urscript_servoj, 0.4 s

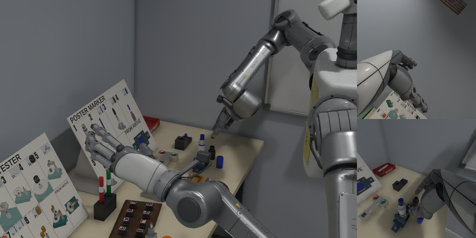R joints 52 87 -85 132 -153 88 -9, 443 -462 147, 49 0 -87, 5 -100 2, 24, tips 14 22 134, 16 79 135, 7 47 77, -11 43 70. L joints -13 56 21 133 54 -11 86, 530 415 512, 56 -83 4, -76 -53 -38, 104, tips 9 10 133, 25 -112 135, 7 -113 135, -11 -113 131. Torso joints 817. Base. Camera 189 1508 1069, 18 -90 -41, -98 -21 4
servoj([0.9081, 1.5132, -1.4830, 2.3010, -2.6768, 1.5356, -0.1548]) # right
rq_move(195) # right
set_thumb([0.014, 0.022, 0.134]) # right
set_index([0.016, 0.079, 0.135]) # right
set_middle([0.007, 0.047, 0.077]) # right
set_ring([-0.011, 0.043, 0.070]) # right
servoj([-0.2274, 0.9792, 0.3728, 2.3133, 0.9493, -0.1942, 1.5007]) # left
rq_move(0) # left
set_thumb([0.009, 0.010, 0.133]) # left
set_index([0.025, -0.112, 0.135]) # left
set_middle([0.007, -0.113, 0.135]) # left
set_ring([-0.011, -0.113, 0.131]) # left
set_torso([0.817])
set_base([0.000, 0.000, 0.0000])

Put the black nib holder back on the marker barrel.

servoj([0.9253, 1.5367, -1.5369, 2.1100, -2.5257, 1.3394, -0.5096]) # right
rq_move(194) # right
set_thumb([0.013, 0.022, 0.134]) # right
set_index([0.017, 0.080, 0.135]) # right
set_middle([0.006, 0.047, 0.080]) # right
servoj([-0.2259, 0.9794, 0.3717, 2.3124, 0.9491, -0.1950, 1.5007]) # left
set_base([0.000, 0.000, -0.0002])
